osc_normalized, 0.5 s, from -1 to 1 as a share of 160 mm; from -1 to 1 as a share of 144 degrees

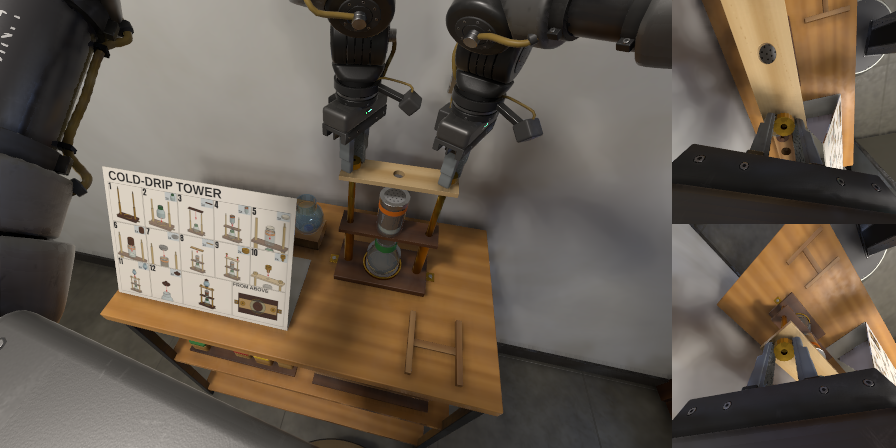R 592 -3 325, 0 0 -100, -94 35 0, 25. L 569 167 325, 1 0 -100, -95 31 0, 26. Base. Head 21 49. Camera 123 28 693, 61 23 -76, 36 -93 0

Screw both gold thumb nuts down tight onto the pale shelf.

[-0.002, -0.002, -0.001, 0.000, 0.000, -0.052, 1.00, 0.000, 0.000, 0.000, -0.001, 0.000, -0.002, 1.00, 0.000, 0.000, 0.000, 0.000, 0.000]
